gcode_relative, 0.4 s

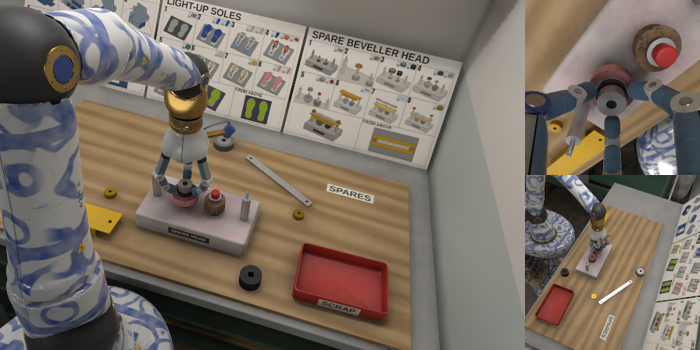R 426 -3 114, 0 1 -100, -97 -23 0, 38, tips 0 -27 146, 24 13 146, -23 13 146. Base. Camera -146 -237 721, 73 10 -67, 25 -96 13

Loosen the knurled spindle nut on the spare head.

G91 G1 X0.1 Y0.1 Z-0.5 A0.0 B0.0 C0.0 S25.3
M100 (thumb) 0.0 6.5 -0.2
M100 (index) -5.9 -3.8 0.5
M100 (middle) 5.9 -3.8 0.5
